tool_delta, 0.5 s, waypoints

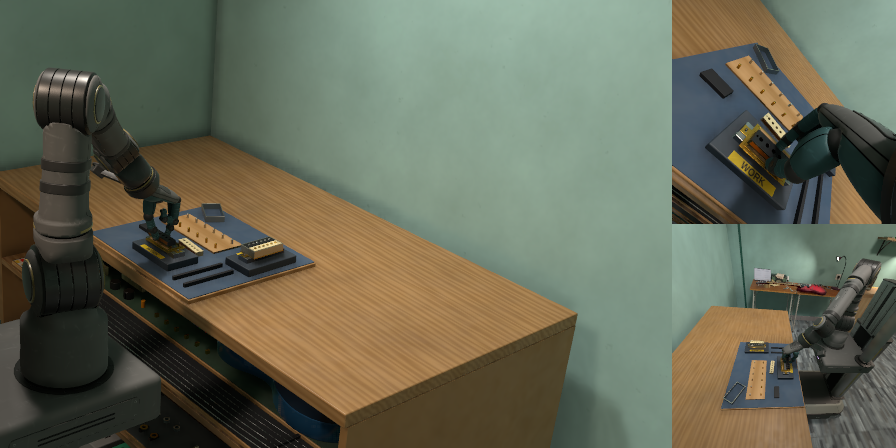R -252 782 1761, 2 100 1, 73 -2 68, 5, tips 13 26 104, 13 51 105, 5 37 53. Base. Camera 843, 4 38 92, 100 -10 0

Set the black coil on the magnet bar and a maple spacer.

R500500506500500500495t500504499i501495499m500500500 B500500500
